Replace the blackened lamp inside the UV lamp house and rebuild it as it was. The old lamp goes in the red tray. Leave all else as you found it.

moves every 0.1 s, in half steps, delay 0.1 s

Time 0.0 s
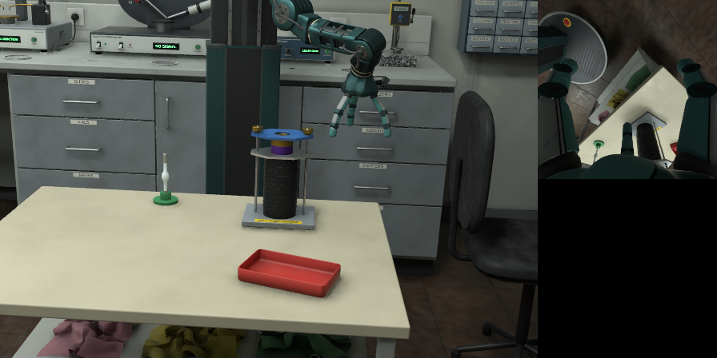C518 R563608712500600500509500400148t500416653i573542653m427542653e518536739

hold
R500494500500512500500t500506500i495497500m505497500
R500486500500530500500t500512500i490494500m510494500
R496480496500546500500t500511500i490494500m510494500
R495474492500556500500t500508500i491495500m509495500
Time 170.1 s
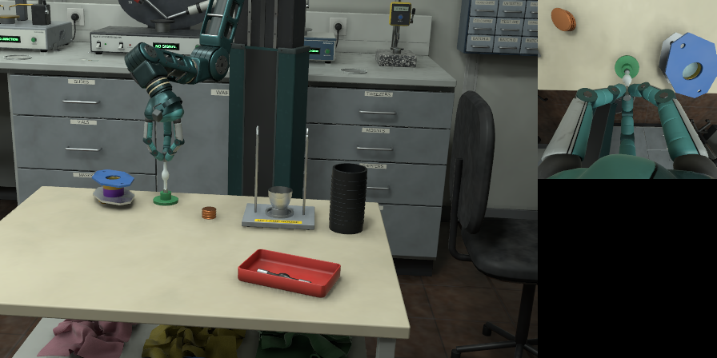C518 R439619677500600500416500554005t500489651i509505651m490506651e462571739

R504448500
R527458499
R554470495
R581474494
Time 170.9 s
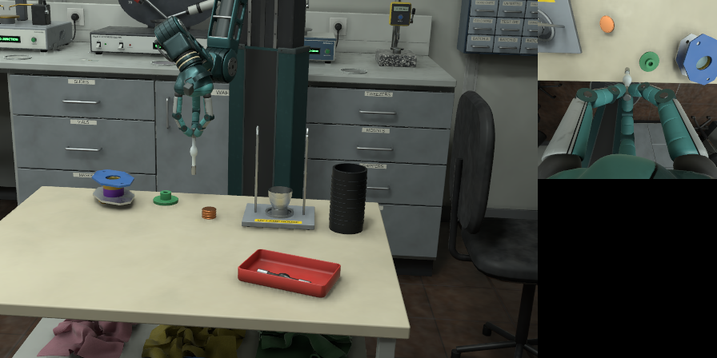C518 R460603675499600500416499554005t500489651i509505651m490506651e469573740

R598468475
R594468464
R591468454
R586470445
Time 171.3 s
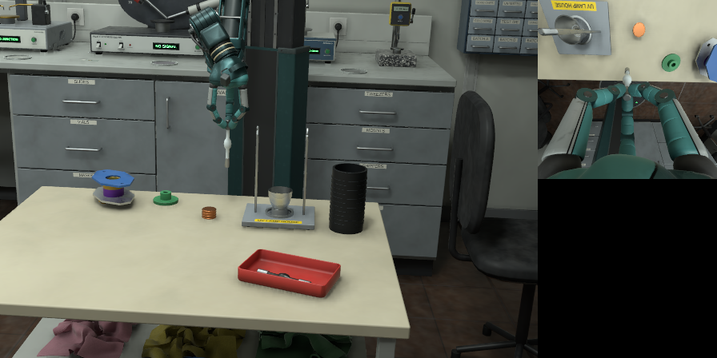C518 R481597670499600500416499554005t500489651i509505651m490506651e476572736

R582470438
R579470436
R577468437
R569472443
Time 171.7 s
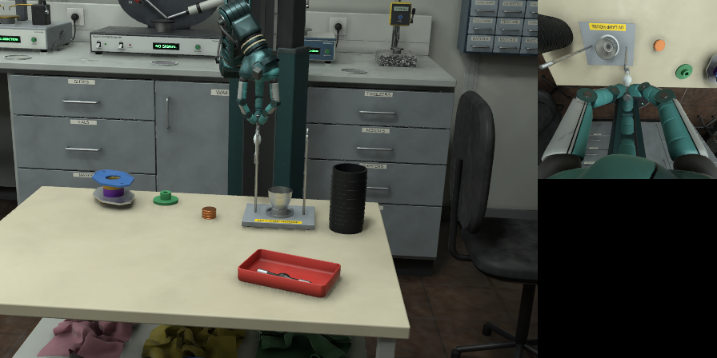C518 R499590658499600501416499554005t500489651i509505651m490506651e482567723

R556478453
R533488473
hold
R500498500
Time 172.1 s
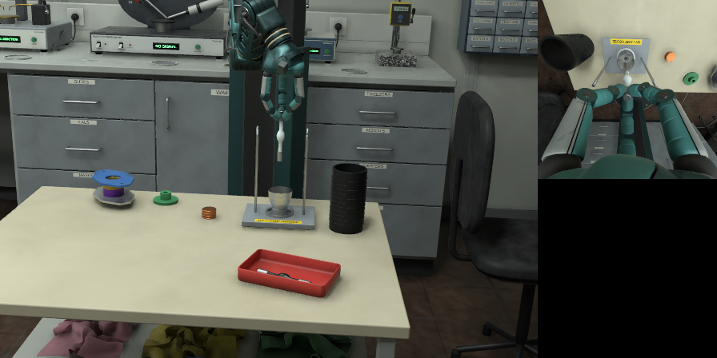C518 R511586648499600501416499554005t500489651i509505651m490506651e488560714

hold
hold
hold
R500528504503500494500
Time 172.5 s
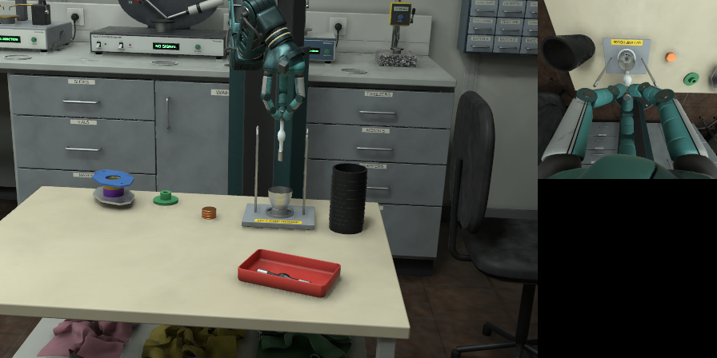C518 R511586648500600500416500554005t500489651i509505651m490506651e488560714

R500556509503500489500
R499572507502500492500
R499570503
R500570500
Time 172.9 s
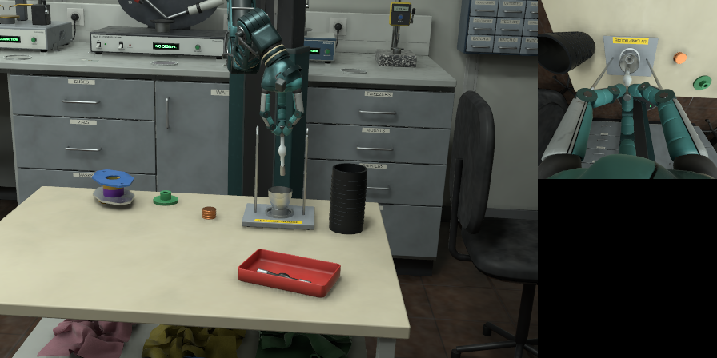C518 R511597649505600502416503554005t500489651i509505651m490506651e486563718

R500568500
R501564502
R500554500
R500532500
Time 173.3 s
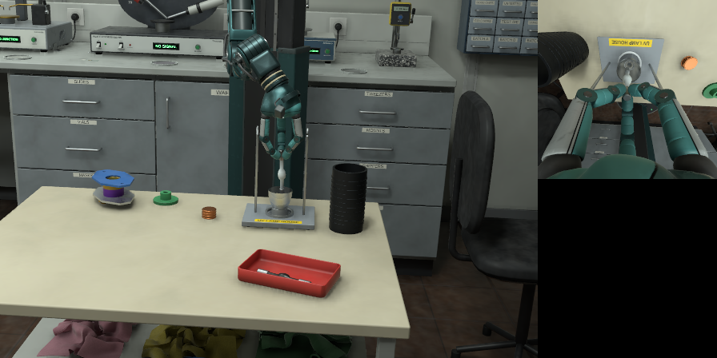C518 R511611649505600502416503554005t500489651i509505651m490506651e486565722

R498512501
hold
hold
hold
hold
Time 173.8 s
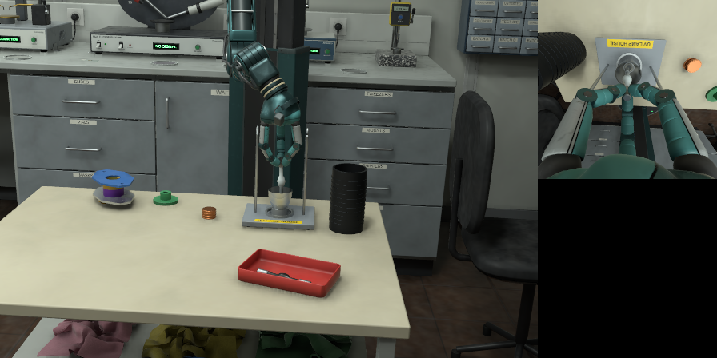C518 R511614649505600502416503554005t500489651i509505651m490506651e486566723

hold
R500498500
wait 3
R496504497
R493512495
R494518497
R497518499
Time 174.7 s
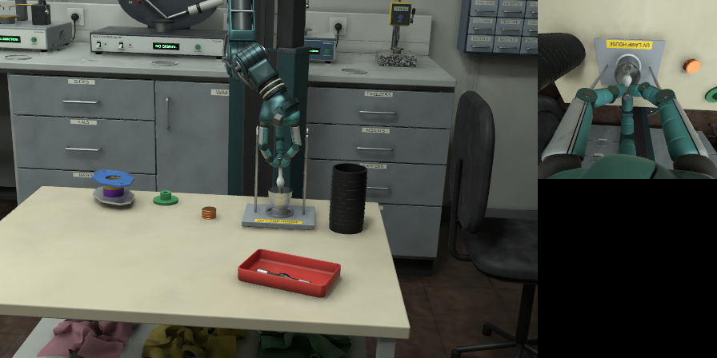C518 R510615649505600502416503554005t500489651i509505651m490506651e486566722

R500512500
hold
hold
R505514504
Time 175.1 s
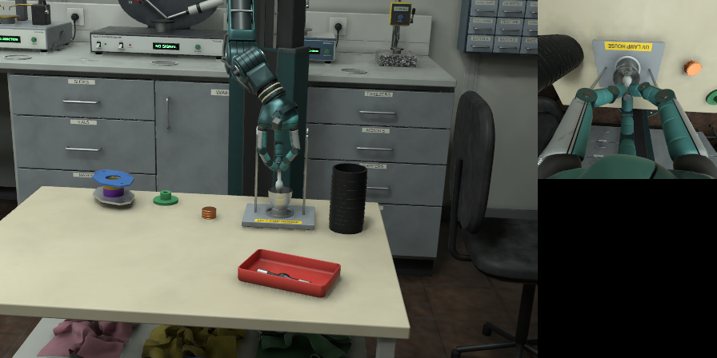C518 R510616648505600501416503554005t500489651i509505651m490506651e485566722

R507520508
R507526508
R504530507
R501534506
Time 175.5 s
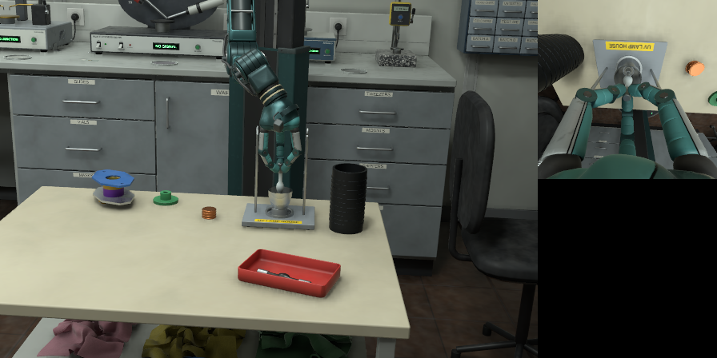C518 R511618649505600501416504554005t500489651i509505651m490506651e486566723

R500534504
R500530504
hold
hold
